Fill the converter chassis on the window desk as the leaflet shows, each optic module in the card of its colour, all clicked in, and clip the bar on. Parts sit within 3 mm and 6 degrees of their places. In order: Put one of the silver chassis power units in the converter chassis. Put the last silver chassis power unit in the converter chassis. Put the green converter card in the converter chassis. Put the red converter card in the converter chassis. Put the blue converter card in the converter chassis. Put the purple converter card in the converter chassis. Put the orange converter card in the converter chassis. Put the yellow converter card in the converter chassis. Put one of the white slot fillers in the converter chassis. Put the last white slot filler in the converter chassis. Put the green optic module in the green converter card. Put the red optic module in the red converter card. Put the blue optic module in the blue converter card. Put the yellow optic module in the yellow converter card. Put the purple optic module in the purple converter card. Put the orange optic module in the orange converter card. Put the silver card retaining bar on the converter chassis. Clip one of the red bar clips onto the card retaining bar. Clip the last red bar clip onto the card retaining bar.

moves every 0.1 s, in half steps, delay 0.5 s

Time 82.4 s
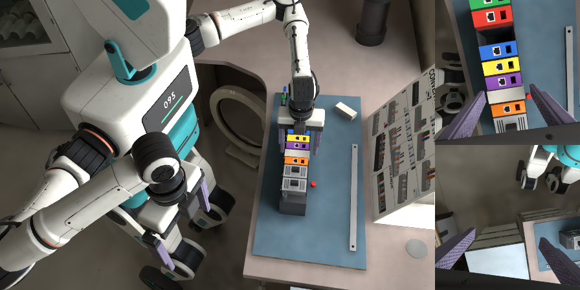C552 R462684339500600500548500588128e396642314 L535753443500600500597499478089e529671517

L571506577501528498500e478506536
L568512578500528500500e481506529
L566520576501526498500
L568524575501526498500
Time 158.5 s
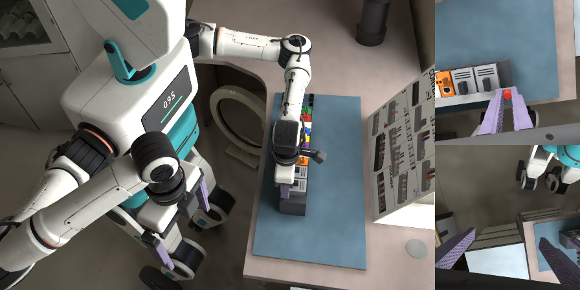C552 R462684339500600500548500588128e396642314 L519754403500600500481500402015e532688477

hold
hold
L497474500
L490446502500500500540
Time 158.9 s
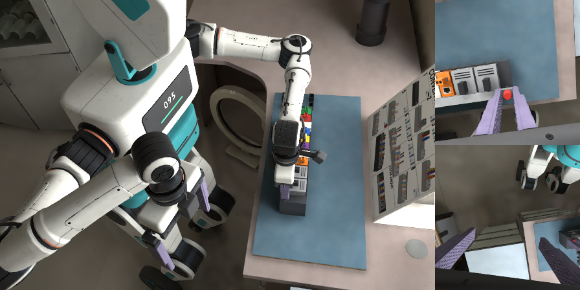C552 R463684339500600500548500588128e397642314 L519755403500600500481500402028e532688477

L478422505500500500540
L465408507502500501540
L454402508502500501540e502448488
L448408509500500500540e497444485
L454428508500500500540e496448489
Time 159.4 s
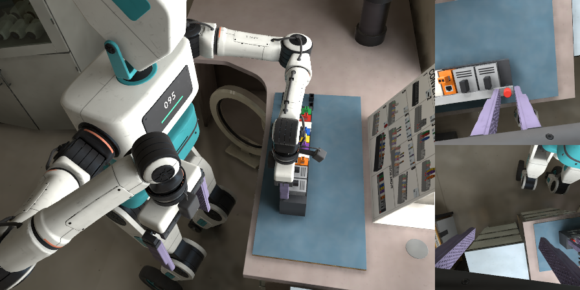C552 R463684339500600500548500588128e397642314 L518749403500600500481500402028e532686477

L465452507502500501540e495450493
L481476505502500501540e497470497
L493492502502500501524e498488499
L500500500
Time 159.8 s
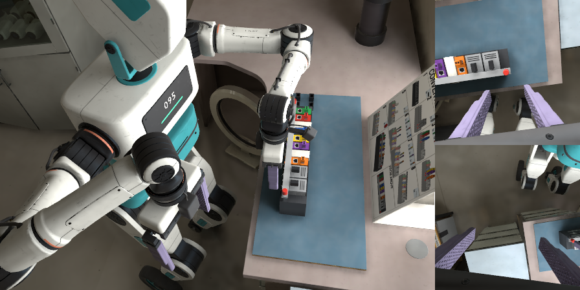C552 R463684339500600500548500588128e397643314 L509728405501600499482499402068e533675475

hold
hold
hold
hold
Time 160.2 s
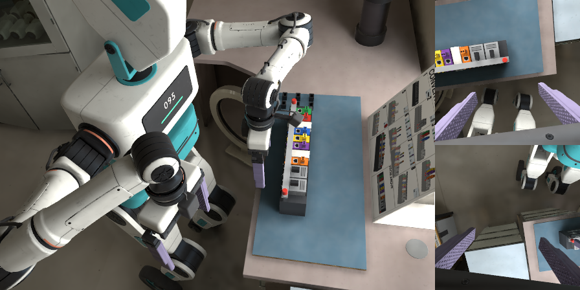C552 R463684339500600500548500588128e397643314 L504721406501600500482500402128e532668474

hold
hold
hold
hold
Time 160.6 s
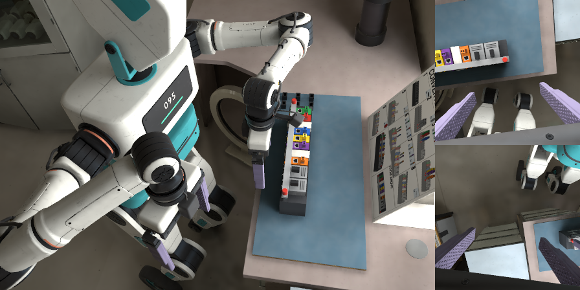C552 R463684339500600500548500588128e397643314 L504722406500600500482500402128e532668474

hold
hold
hold
hold
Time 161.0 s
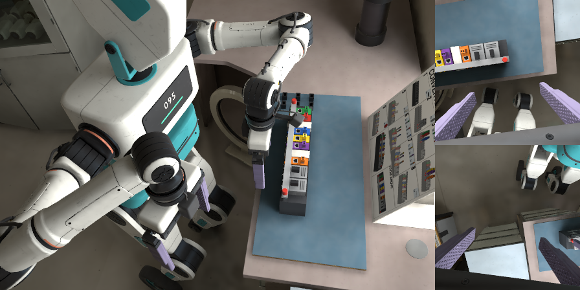C552 R463684339500600500548500588128e397643314 L504722406500600500482500402128e532668474

hold
hold
hold
hold
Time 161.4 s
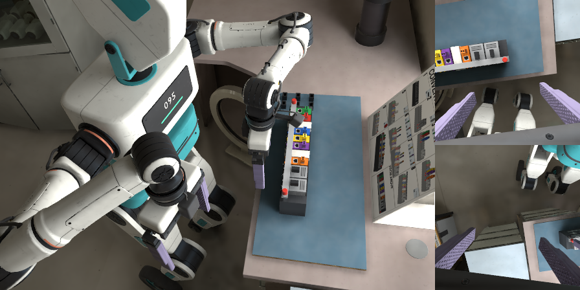C552 R463684339500600500548500588128e397643314 L504722406500600500482500402128e532668474

done
